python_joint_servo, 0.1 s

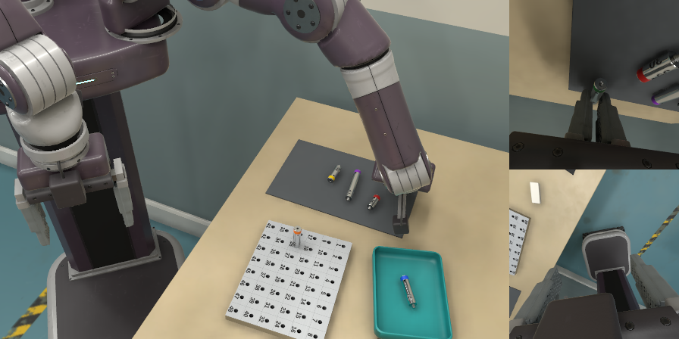R joints -35 23 30 82 0 44 35, 410 54 208, 0 0 -100, 0 -100 0, 94. L joints 40 82 -3 72 124 -57 -34, 302 598 30, -56 43 -71, -60 -80 -1, 12. Torso joints 770. Camera 892 140 722, -69 20 -70, 29 96 -1
right.servo_j([-0.604, 0.409, 0.532, 1.439, 0.000, 0.762, 0.604])
right.gripper.move(0.094)
left.servo_j([0.707, 1.430, -0.047, 1.255, 2.171, -0.991, -0.586])
left.gripper.move(0.012)
torso.move(0.770)

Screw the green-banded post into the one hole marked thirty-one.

left.servo_j([0.705, 1.373, -0.044, 1.301, 2.178, -0.999, -0.595])
left.gripper.move(0.000)
